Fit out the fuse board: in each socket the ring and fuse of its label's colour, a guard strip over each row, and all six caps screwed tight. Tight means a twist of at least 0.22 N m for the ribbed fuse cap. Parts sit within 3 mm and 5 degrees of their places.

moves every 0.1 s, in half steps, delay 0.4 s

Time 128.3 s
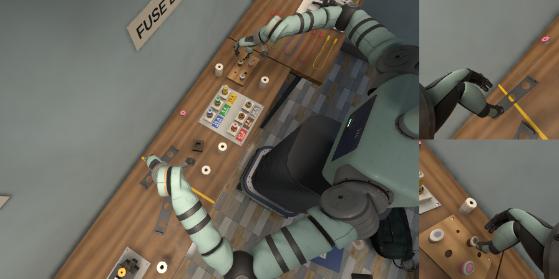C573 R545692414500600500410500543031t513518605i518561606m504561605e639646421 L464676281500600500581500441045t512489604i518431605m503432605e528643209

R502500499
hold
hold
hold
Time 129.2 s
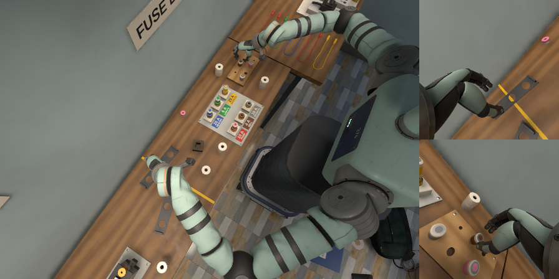C573 R545698413500600500410500543031t513518605i518561606m504561605e639649420 L464676281500600500581500441045t512489604i518431605m503432605e528643209

Rt500506500i500494500m500495500
Rt500500499i500498500m500495500
Rt500500499m500495499
Rt501508498i500495498m500499499
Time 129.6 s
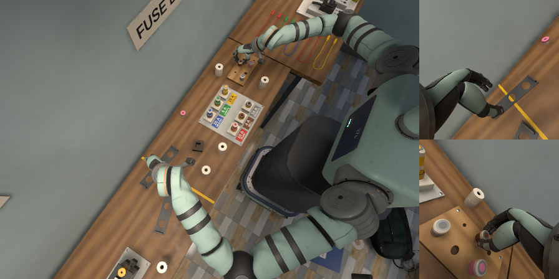C573 R545701413500600500410500543019t513524605i518555606m504556605e639651419 L464676281500600500581500441045t512489604i518431605m503432605e528643209

Rt501515496i500491497m500498498
Rt501517496m500498499
Rt501515496i499491498
R504494500i499490497m500496499
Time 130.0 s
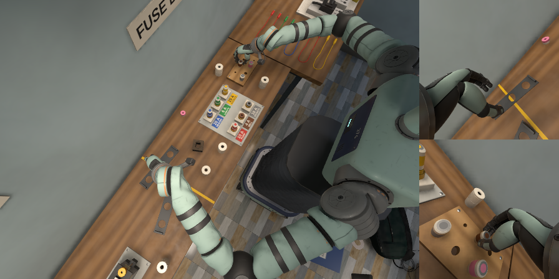C573 R544702413500600500410500543016t513524605i518553605m504553605e639651419 L464676281500600500581500441045t512489604i518431605m503432605e528643209

R503482501m500495498
R501466497
R501442488t502514496
R501422477t502515495i499489496
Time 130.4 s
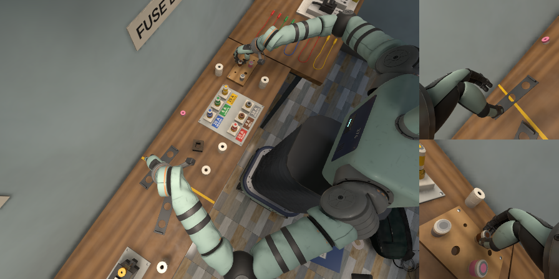C573 R545701413500600500410500543015t512526605i518553606m503554605e639651419 L464676281500600500581500441045t512489604i518431605m503432605e528643209

R502426449
R501444420t502517495i499488496
R499470403t502518494i499487496m500495498
R499488396
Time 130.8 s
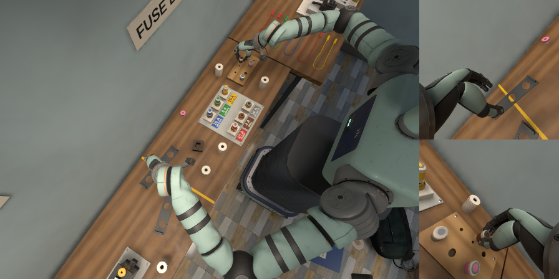C573 R545690411500600500410500543014t512526605i518553606m503553605e638646421 L464676281500600500581500441045t512489604i518431605m503432605e528643209

R500496394
R499498392498498501500
R499498392
R500496394499498498500
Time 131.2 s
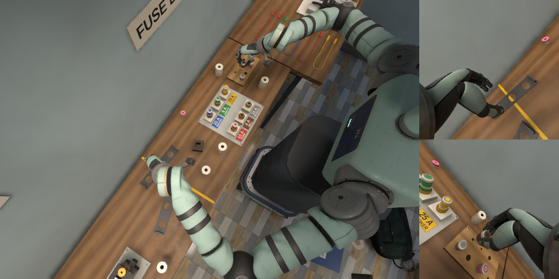C573 R544682388500600501410499543014t512526605i518553606m503553605e630645419 L464676281500600500581500441045t512489604i518431605m503432605e528643209

R500496394
R499498396
R500498407
R502500422
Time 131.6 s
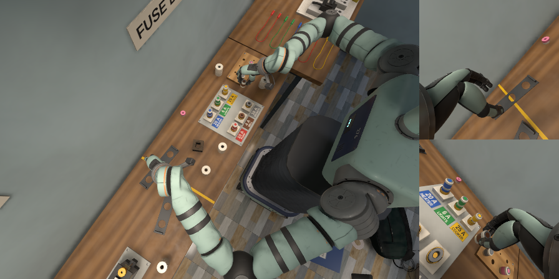C573 R544683367500600500409500542014t512526605i518553606m503553605e615648412 L464676281500600500581500441045t512489604i518431605m503432605e528643209

R502510449
R504522473498498501500
R504522491
R504518498
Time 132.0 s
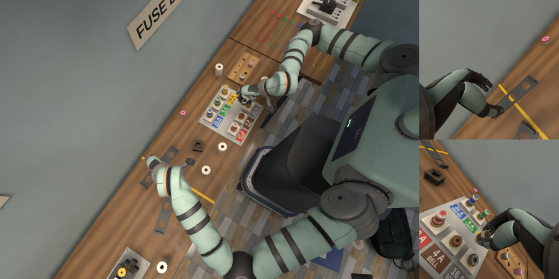C573 R543683345500600500409500542014t512526605i518553606m503553605e601648401 L464676281500600500581500441045t512489604i518431605m503432605e528643209

R503514501
R503510501
R503504501
hold
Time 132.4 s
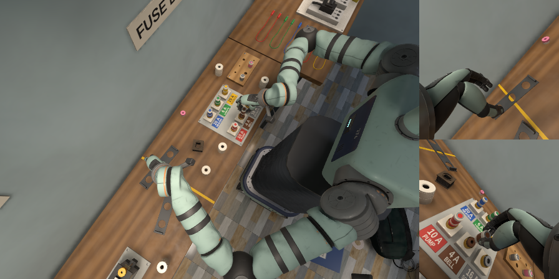C573 R543688343500600500409500541014t512526605i518553606m503553605e600652399 L464676281500600500581500441045t512489604i518431605m503432605e528643209

R503498501
hold
hold
hold
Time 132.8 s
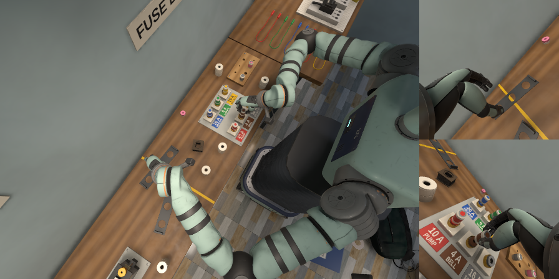C573 R543690343500600500409500541014t512526605i518553606m503553605e601653399 L464676281500600500581500441045t512489604i518431605m503432605e528643209

hold
R505500502498500505500
R507502501
R504506500499500503500
R503508501
R503508501
R503506501
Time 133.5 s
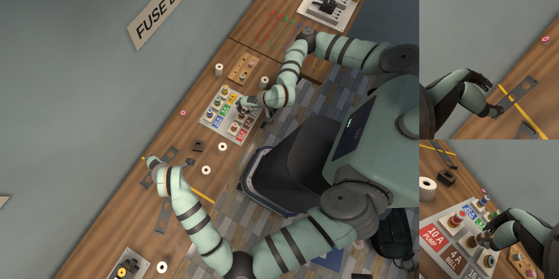C573 R543690343498600499409498541014t512526605i518553606m503553605e602654399 L464676281500600500581500441045t512489604i518431605m503432605e528643209

R503506501
R503504501
hold
hold
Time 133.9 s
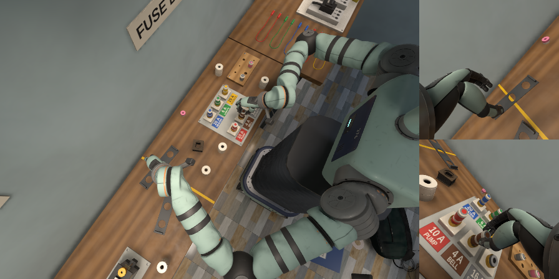C573 R543693343497600499409498541014t512526605i518553606m503553605e603656399 L464676281500600500581500441045t512489604i518431605m503432605e528643209

R503500501t501513496i499490496m501496498
Rt500505499i500497499m500499499
Rt500499500i500501500m500501500
Rt500499500i500501500m500501500
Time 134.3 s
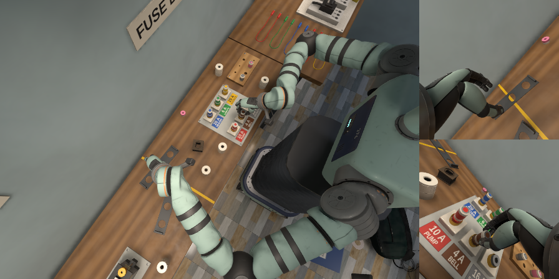C573 R543694343497600499409498541014t512526605i518553606m503553605e603656399 L464676281500600500581500441045t512489604i518431605m503432605e528643209

Rt500498500i500502500m500502500
Rt500498500i500502500m500503500
Rt500494500i500506500m500506500
R504486498t501493499i500507499m500506500
R504470500t501495499i500505499m500504500
R503464514t501498500i500502500
R503468532
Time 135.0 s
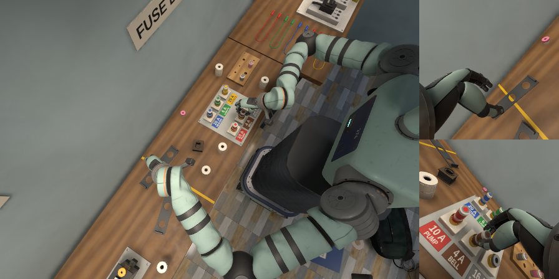C573 R543694343497600499409498541022t512522605i518557606m503557605e603656399 L464676281500600500581500441045t512489604i518431605m503432605e528643209

R506478562500498500500
R507490589502496499500
R509496602501496497500
R509498606
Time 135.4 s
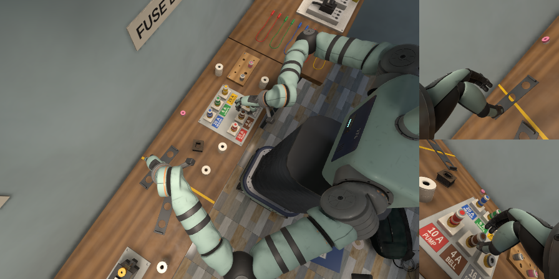C573 R544689345497600499409498541031t513517604i518562605m503561605e604653402 L464676281500600501581500441045t512489604i518431605m503432605e528643209

R507498607502498499500
R507498607502496499500
R507500598
R507502585502498499500
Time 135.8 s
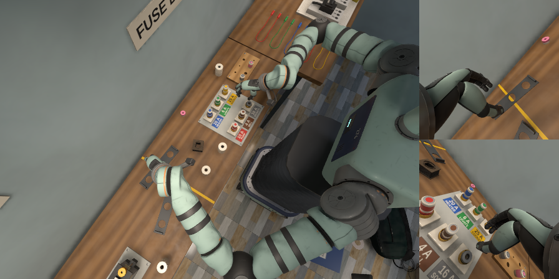C573 R545687367499600499408499539031t513518605i518562606m503561605e618649413 L464676281500600500581500441045t512489604i518431605m503432605e528643209

R507516560
R503528532
R503530514
R502522504500498500500
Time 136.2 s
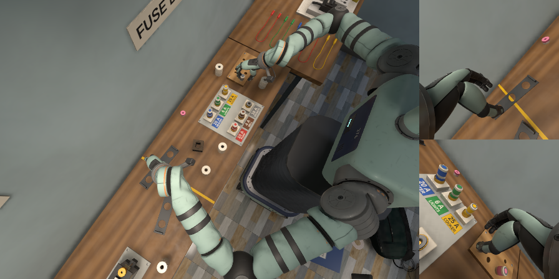C573 R546688387500600499407500537031t513518605i518562606m503561605e632645420 L464676281500600501581500441045t512489604i518431605m503432605e528643209

R502516499
R502512499
R502506499
hold
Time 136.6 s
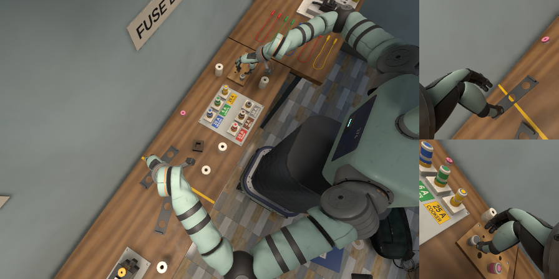C573 R546694394500600500407500536031t513518605i518562606m503561605e635647420 L464676281500600500581500441045t512489604i518431605m503432605e528643209

hold
hold
hold
R504510498
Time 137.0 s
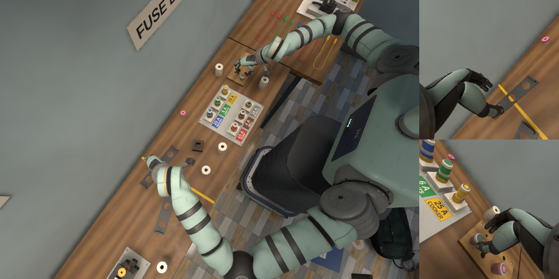C573 R546696393500600500407500536031t513518605i518562606m503561605e635649419 L464676281500600500581500441045t512489604i518431605m503432605e528643209

R504520498t500504500i500496500m501498501
R504522498t500506500i500494500m501495501
R504518498t500506500i500494500m500495500
R502508499t500506500i500494500m500494500
Rt500505500i500494500m500494500
Rt500503500i500494500m500494500
